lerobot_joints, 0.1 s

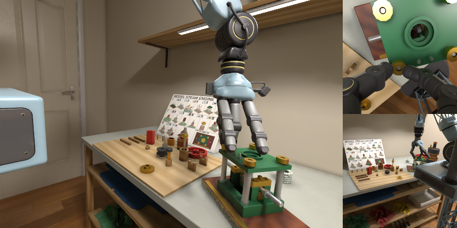R joints -15 32 -38 122 25 37 100, 558 -170 967, -6 -5 -100, -76 -64 8, 13, tips 0 -22 177, 30 126 156, 0 14 174, -30 126 155. Torso joints 547. Camera 132 -349 1096, 73 66 -15, 68 -74 5
{"j1.pos": -14.6, "j2.pos": 32.0, "j3.pos": -37.9, "j4.pos": 122.0, "j5.pos": 25.2, "j6.pos": 37.1, "j7.pos": 99.8, "grip.pos": 8, "thumb_x.pos": 0.0, "thumb_y.pos": -22.3, "thumb_z.pos": 176.6, "index_x.pos": 30.3, "index_y.pos": 125.8, "index_z.pos": 155.7, "middle_x.pos": 0.0, "middle_y.pos": 13.8, "middle_z.pos": 174.4, "ring_x.pos": -30.3, "ring_y.pos": 126.1, "ring_z.pos": 155.4, "t1.pos": 546.8}

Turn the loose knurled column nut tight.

{"j1.pos": -18.2, "j2.pos": 35.0, "j3.pos": -43.8, "j4.pos": 121.0, "j5.pos": 32.3, "j6.pos": 41.3, "j7.pos": 119.9, "grip.pos": 0, "thumb_x.pos": 0.0, "thumb_y.pos": -11.5, "thumb_z.pos": 173.1, "index_x.pos": 30.3, "index_y.pos": 125.3, "index_z.pos": 156.2, "middle_x.pos": 0.0, "middle_y.pos": -1.8, "middle_z.pos": 167.9, "ring_x.pos": -30.3, "ring_y.pos": 125.3, "ring_z.pos": 155.9, "t1.pos": 546.6}
